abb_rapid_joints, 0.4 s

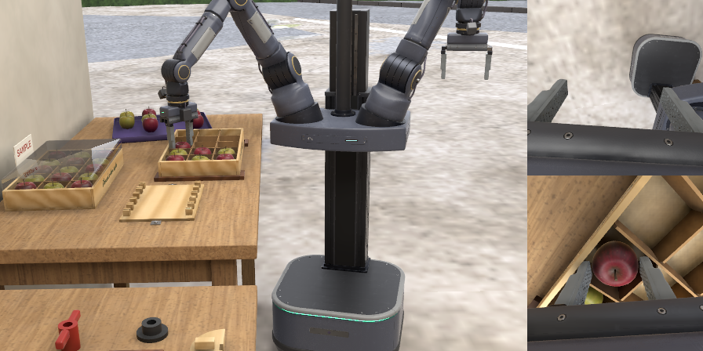R joints 5 33 -30 92 -2 49 91, 450 -428 56, 0 0 -100, -86 50 0, 56. L joints -17 -20 -31 110 -30 84 -11, 253 400 251, 0 0 -100, 0 -100 0, 110. Torso joints 522. Base. Camera 2260 348 578, -91 -26 -31, -27 96 -3
T_ROB_R: MoveAbsJ [5.4,32.6,-30.1,91.6,-1.8,49.0,91.2], vmax, fine, tool0;
T_ROB_R: g_MoveTo 56.4;
T_ROB_L: MoveAbsJ [-16.7,-20.4,-31.0,110.0,-30.1,83.8,-10.8], vmax, fine, tool0;
T_ROB_L: g_MoveTo 110.0;
Set_torso [521.6];
Set_base [0.0,0.0,0.0];

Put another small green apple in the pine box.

T_ROB_R: MoveAbsJ [6.5,23.9,-32.7,93.9,-4.3,53.8,86.8], vmax, fine, tool0;
